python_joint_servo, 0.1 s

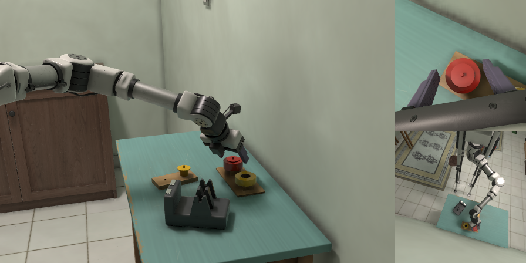R joints -57 84 105 89 136 67 -85, 879 211 56, 48 39 -78, 63 -78 0, 72. Torso joints 675. Camera 433 -993 608, 25 90 -35, 96 -28 -3
arm.servo_j([-1.002, 1.462, 1.831, 1.546, 2.372, 1.170, -1.488])
arm.gripper.move(0.072)
torso.move(0.675)

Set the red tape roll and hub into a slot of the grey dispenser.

arm.servo_j([-1.005, 1.421, 1.885, 1.573, 2.552, 1.158, -1.604])
